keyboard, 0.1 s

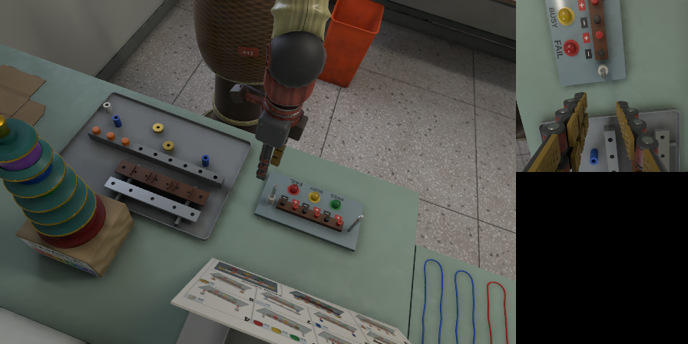R 95 590 389, 0 100 0, -40 0 -92, 34. Base. Camera 743, 11 84 53, 99 -13 0

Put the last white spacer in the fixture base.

> a20 r3 w11 e2
